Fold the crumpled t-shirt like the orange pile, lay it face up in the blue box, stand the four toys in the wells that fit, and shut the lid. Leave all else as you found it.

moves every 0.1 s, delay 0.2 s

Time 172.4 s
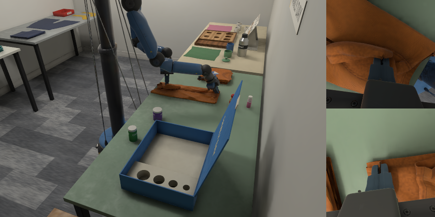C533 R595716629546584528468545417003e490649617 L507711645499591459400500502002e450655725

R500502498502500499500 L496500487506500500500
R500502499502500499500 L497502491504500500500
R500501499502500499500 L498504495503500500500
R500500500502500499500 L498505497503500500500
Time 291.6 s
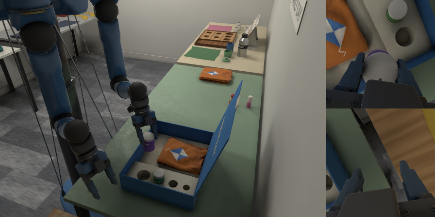C533 R450675387532591475439500421066e392655463 L483680455518595473416501445056e442651539

R494500496 L493504473500496500500
R495499497500501500500 L495505479500496500500
R497499498 L497510484
R498500498 L498516488
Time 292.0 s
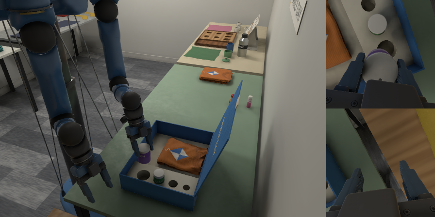C533 R447675384532591475437500422066e393655463 L480682440520595475421501439056e444647528

R498500499 L499523492
L500526494
L500517497
hold
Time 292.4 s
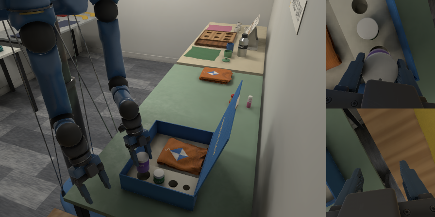C533 R446675383532591474437500423066e393655462 L479688434520595475422501438056e444646524

hold
hold
hold
L500502501
L500505501
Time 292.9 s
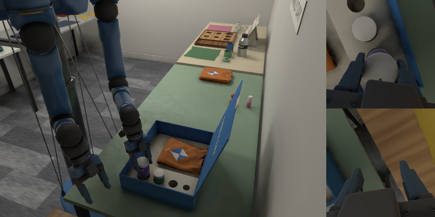C533 R446675383532591474437500423066e393655462 L479694433520595475422500438056e444645524

L500506501
L500506501
L500507501
L499507500
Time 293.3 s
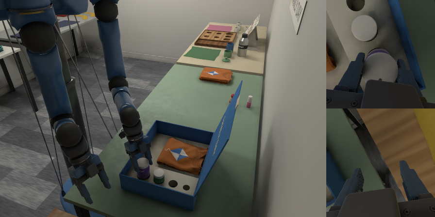C533 R446675383532591474437500423066e393655462 L479696433520595475422500438056e444646525

L499507500
L500507500
L500508501
L500508501
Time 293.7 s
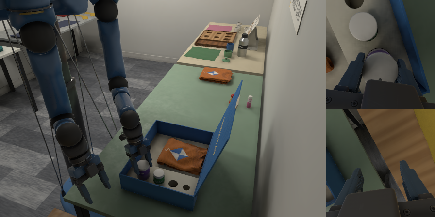C533 R446675383532591474437500423066e393655462 L479700433520595475422500438056e444646525

L500509500
L500510500
L500510500
L500509500
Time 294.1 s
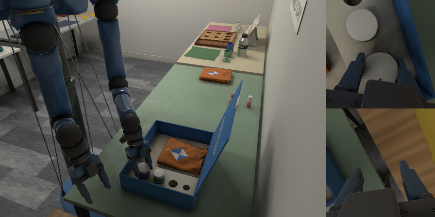C533 R446675383532591474437500423066e393655462 L479704434520595475422500438056e444646525

L500505500
hold
L499501501
hold
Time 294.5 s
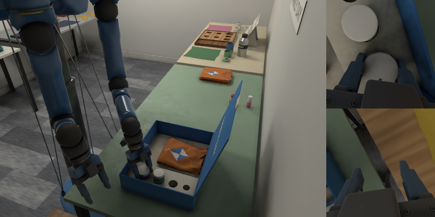C533 R446675383532591474437500423066e393655462 L479708433520595475422500438056e444646525

L499501501500500500516
hold
hold
hold
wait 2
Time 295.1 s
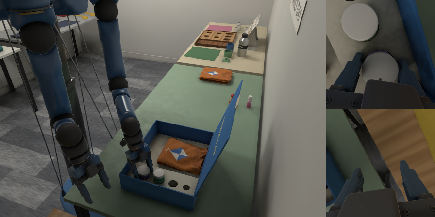C533 R446675383532591474437500423066e393655462 L479708434520595475422500438071e444646525

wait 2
L499487501
R500499500 L497475502
R500498500 L497469503
R500497500 L499467504
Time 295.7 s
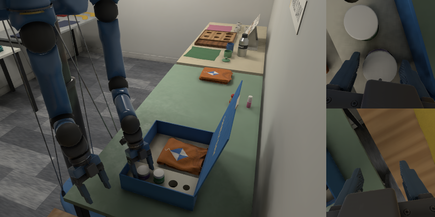C533 R446675383532591474437500423066e393655462 L479704434520594474422500438072e443646525

R502495502 L503462507499498499500
R505493504499499499500 L507458511498497498500
R508490506 L511458517498497498500
R511488508499499499500 L514461521498496498497
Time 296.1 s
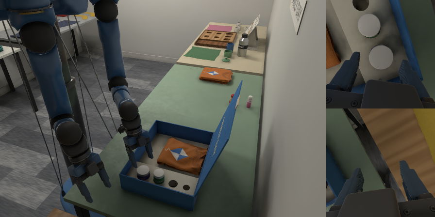C533 R446673384532591474437500423066e393655462 L479688437522594474423500437072e443647527

R514488510499497499500 L517468523498495498500
R516488512500495499500 L519474525499495498500
R519488514500494499500 L521479527499495499500
R522488517500494499500 L523481529499495499496
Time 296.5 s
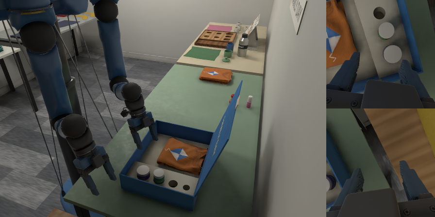C533 R452668388534590474440500420066e394655461 L485672446526592472427500432072e444648531

R524488521500494500500 L525483532499495498500
R526488523499494499500 L527484533499495498500
R528488524499494499500 L528485534499495499500
R528488525500494499500 L528487536500495499495
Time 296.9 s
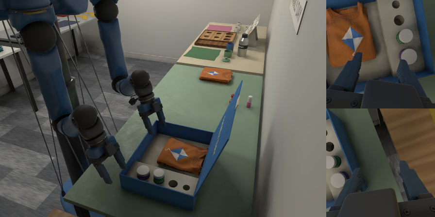C533 R462663396537590477447500415066e396655459 L496664460530591472432500427065e445650536

R528489525500494499500 L527488536500495498500
R527490526500494499497 L526489536499495498500
R526491527500493499500 L525490537499494499500
R526491527500493499496 L525491538500494499497
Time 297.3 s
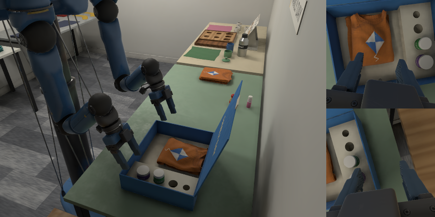C533 R474658407540589479455500411066e399655457 L508658475534590473438500422060e448651542

R526491529500493499500 L525491538500494499500
R527492531500493500500 L525491538500494499500
R528493531500492500500 L525492540500494499500
R528493533501492499496 L526492541500494499497
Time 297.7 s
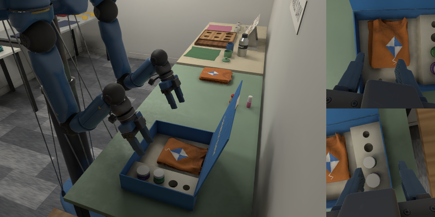C533 R486654420543589484465500406062e405654456 L519654493537589475445500417057e450652547

R528493535501493499500 L526493542500494499500
R528493535500493499500 L525494542500494499500
R528494536500493499500 L525495544500494499500
R527495535500493499500 L523496541500494499500
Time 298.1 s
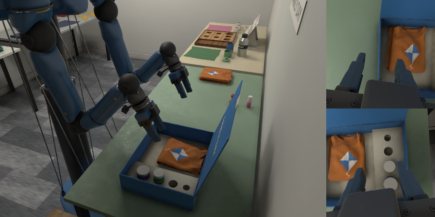C533 R497651433545589488474500403058e413653457 L529651509540589478452500413054e454652551

R516496522 L514498525
R505498507500498500497 L505499508
hold
hold
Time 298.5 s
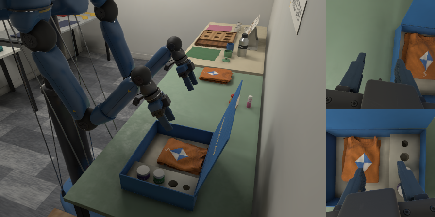C533 R508649447546588492483500401058e421651459 L539649525542588480458500409054e457651555

hold
hold
hold
B500501500
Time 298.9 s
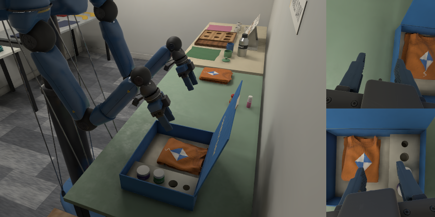C533 R508649446546588492484500401055e421650459 L538649525543588481458501409054e457651555

B500505500
B500511500
B501518500
B501526500
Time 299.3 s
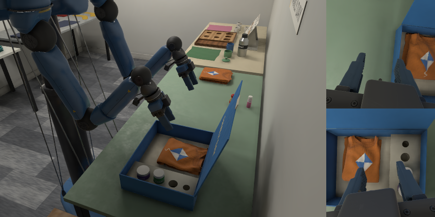C533 R508649447546588492484500401055e421650460 L539649526543588481458501409054e458651555

B501534500
B501540501
B501545501
B502549500
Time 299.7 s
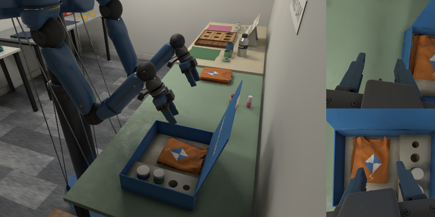C533 R513649459546588492484500401055e426650470 L544649537543588481458501409054e462651565

B502553500
B502556500
B501558501
B502560501
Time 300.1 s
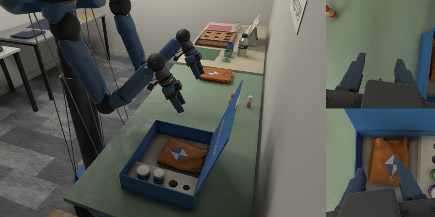C533 R522649480546588492484500401055e434650490 L553649559543588481458501409054e471651586

B502560501
B502558500
B501556500
B501554500
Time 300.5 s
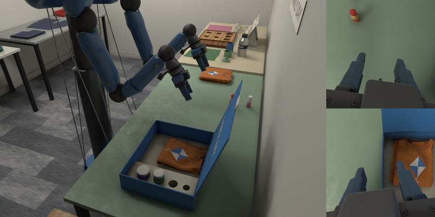C533 R533649506546588492484500401055e445650514 L563649584543588481459500409054e481651610

R499500499 B502550500
B502545500
B501540501
B501534501
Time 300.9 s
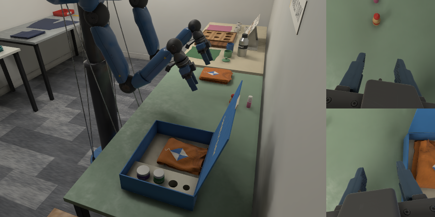C533 R542649527546588492484500401055e454650537 L573649606543588481459500409054e490651633

B501528500
B501520500
B500513500
hold
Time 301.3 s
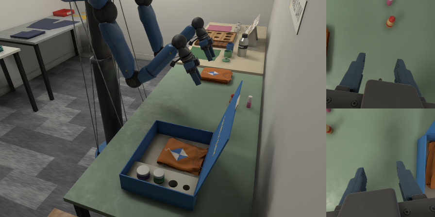C533 R548649541546588492484499401055e460650551 L578649619543588481459500409054e496651647

hold
hold
hold
hold
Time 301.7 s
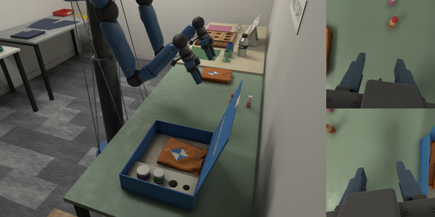C533 R549649543546588492484500401055e462650554 L579649621543588481459500409054e498651650

hold
hold
hold
hold
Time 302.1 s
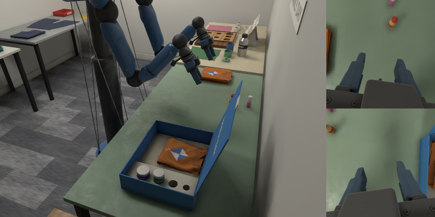C533 R548649543546588492484500401055e462650554 L579649621543588481459500409054e498651650

hold
R500501500 L500501500
R500506500e500506500 L500506500e500506500
R500513501e500514500 L500513501e500514500
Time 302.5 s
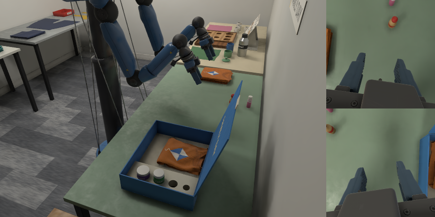C533 R548649542546588492484500401055e462650554 L579649621543588481459501409054e498651650

R500519500e500519500 L500519501e500519500
R500524500e498521500 L500524500e497521501
R500525500e497521500 L500525499e496521501
R500521500e498520500 L499522500e498520500
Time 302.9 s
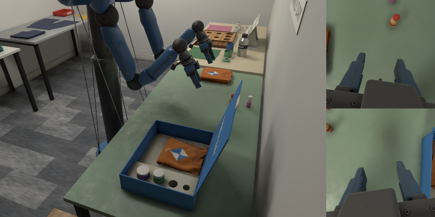C533 R548656543546588492484500401055e461656554 L579656621543588481459500409054e497656650

R500518500e500519500 L500519500e500519500
R500517500e501519500 L500517500e502519499
R500519500e500520500 L500518500e501520500
R500519500e501520500 L500518500e501520500
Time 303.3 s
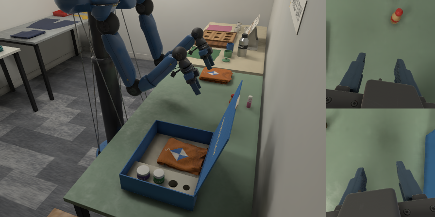C533 R548665543546588492484500401055e460665555 L579665621543588481459500409054e496665651

R499519500e500520500 L500519500e500520500
R499519500e500520500 L500519500e500520500
R500519500e501520500 L500519500e500520500
R500515500e503519500 L500515500e503519499
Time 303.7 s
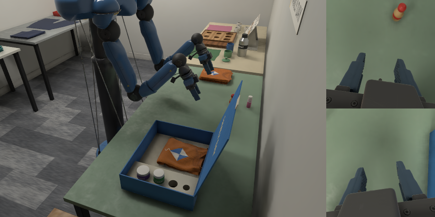C533 R548674543546588492484500401055e460674555 L579674621543588481459500409054e496674651

R500508500e504514499 L500509500e504514499
hold
hold
hold
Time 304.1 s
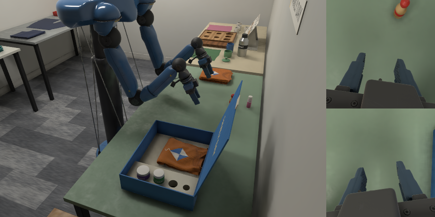C533 R548681543546588492484500401055e462682554 L579681621543588481459500409054e498682650

hold
hold
R515501515500498500500
R529501530500495500500
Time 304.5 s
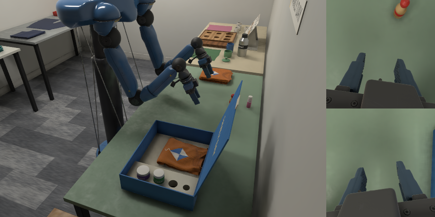C533 R548680543546588492484500401055e462682554 L579680621543588481459500409054e498682650

R533501534500494500500
R533501533500494500500 L500500501
R532502532500495500500
R531502530500495500500
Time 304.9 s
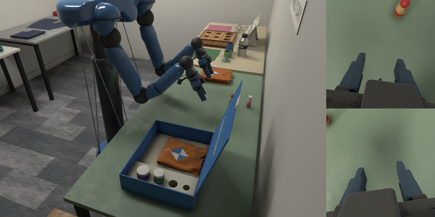C533 R560681555547588496491500400055e469679557 L579680621543588481459500409054e498682650

R531502528500494500500
R531503527501494499500
R530504526501494499500
R530504525500494500500
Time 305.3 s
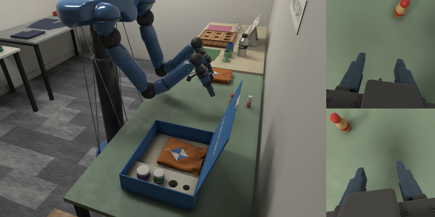C533 R574682568546589499500499400055e479674562 L579680621543588481459501409054e498682650

R530505523500495500500
R529507521500497499500
R529509520500497499500
R529512519501497499500
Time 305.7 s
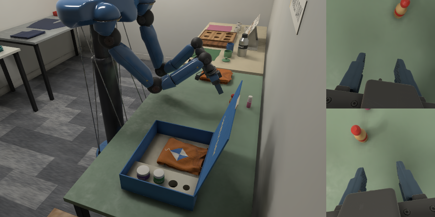C533 R588685579546589503507500400055e488668566 L579680621543588481459500409054e498682650

R528514519501497500500
R528516517500497500500
R528518515500497499500
R525517513500498499500
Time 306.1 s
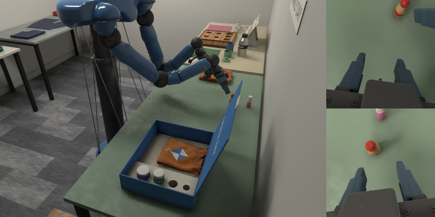C533 R601690587546589505512500401055e496660570 L579680621543588481459501409054e498682650

R515510508
R505503502
hold
hold
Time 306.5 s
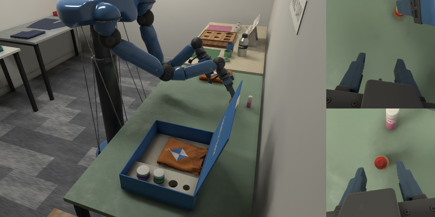C533 R609696592546588506514500401055e504651572 L579681621543588481459500409054e498682650

R500500500500499500500
R500500500
R502503500500500500497
R505509500
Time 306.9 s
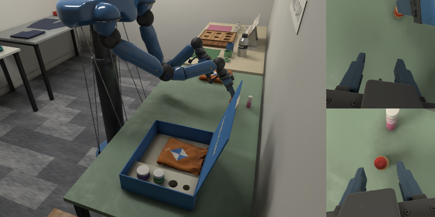C533 R609696592547588507515500401055e504651572 L579680621543588481459500409054e498682650

R507513501500500500495
R507515501500500500497
R508514501500500500495
R508514501
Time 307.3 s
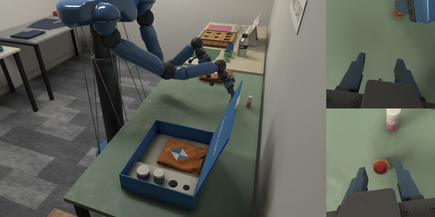C533 R612701592546588507515500401049e506649573 L579680621543588481459500409054e498682650

R506510501
R502505500
hold
R500499500
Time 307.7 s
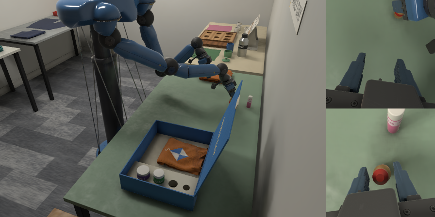C533 R615706593546588506515500401045e510642573 L579680621543588481459500409054e498682650

hold
hold
R500500500500500500493
hold
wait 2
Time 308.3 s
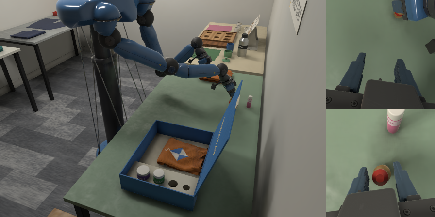C533 R615707593546588506515500401045e510642573 L579680621543588481459500409054e498682650

hold
R500499500500500500493
hold
R500500500500500500493
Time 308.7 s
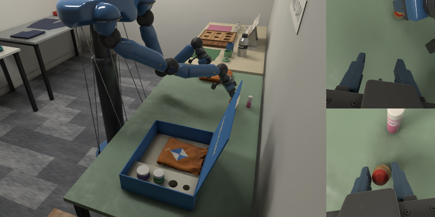C533 R615707592546588507515500401033e510642573 L579680621543588481459500409054e498682650

hold
R499500500500500500493
hold
hold
